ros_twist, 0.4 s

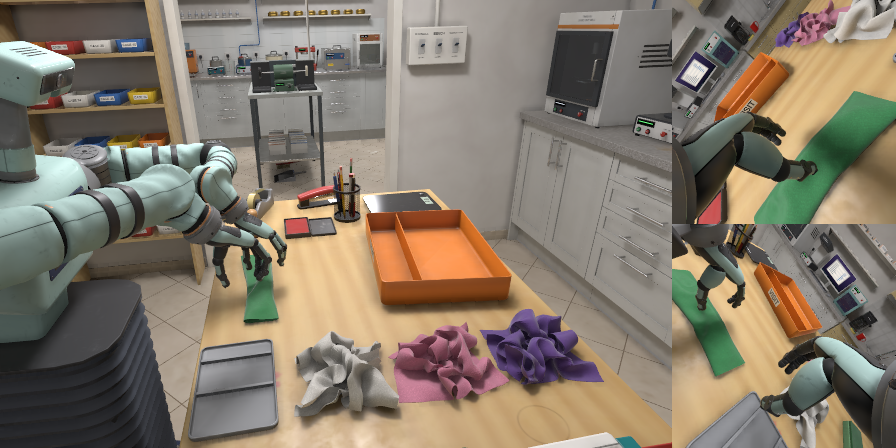R 468 -192 1051, 0 0 -100, 94 34 0, 44, tips 13 11 104, 18 68 106, 3 68 105. L 491 1 974, -4 1 -100, -100 7 4, 54, tips 28 -14 105, 18 -82 104, 3 -77 106. Base. Camera 555 -868 1448, 11 90 -41, 99 -13 -3

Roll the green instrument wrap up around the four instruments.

right_twist: {linear: {x: 0.000, y: 0.000, z: 0.000}, angular: {x: 0.00, y: 0.00, z: 0.00}}
right_gripper: {position: 0.044}
right_thumb: {thumb_x: 0.000, thumb_y: 0.000, thumb_z: 0.000}
right_index: {index_x: 0.000, index_y: 0.000, index_z: 0.000}
right_middle: {middle_x: 0.000, middle_y: 0.000, middle_z: 0.000}
left_twist: {linear: {x: 0.000, y: 0.000, z: 0.000}, angular: {x: 0.00, y: 0.00, z: 0.00}}
left_gripper: {position: 0.023}
left_thumb: {thumb_x: -0.002, thumb_y: -0.141, thumb_z: -0.097}
left_index: {index_x: 0.006, index_y: -0.060, index_z: -0.043}
left_middle: {middle_x: 0.000, middle_y: -0.105, middle_z: -0.050}
cmd_vel: {linear: {x: 0.000, y: 0.000}, angular: {z: 0.000}}
